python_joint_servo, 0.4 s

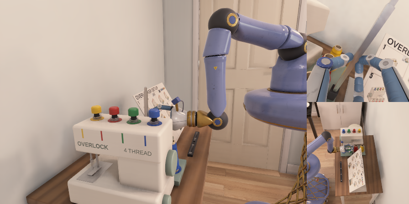R joints -35 69 6 112 -147 93 -93, 584 248 189, 100 6 -2, 6 -100 -2, 9, tips 0 -19 147, 8 6 144, -5 6 145. Torso joints 593. Base. Camera 326 901 414, 33 -91 -23, -94 -33 -4
arm.servo_j([-0.608, 1.212, 0.096, 1.951, -2.564, 1.617, -1.618])
arm.gripper.move(0.009)
arm.move_thumb(0.000, -0.019, 0.147)
arm.move_index(0.008, 0.006, 0.144)
arm.move_middle(-0.005, 0.006, 0.145)
torso.move(0.593)
base.move(0.000, 0.000, 0.000)

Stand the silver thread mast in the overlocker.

arm.servo_j([-0.612, 1.213, 0.099, 1.951, -2.559, 1.619, -1.621])
arm.gripper.move(0.022)
arm.move_thumb(0.000, -0.026, 0.146)
arm.move_index(0.016, 0.010, 0.145)
arm.move_middle(-0.016, 0.011, 0.145)
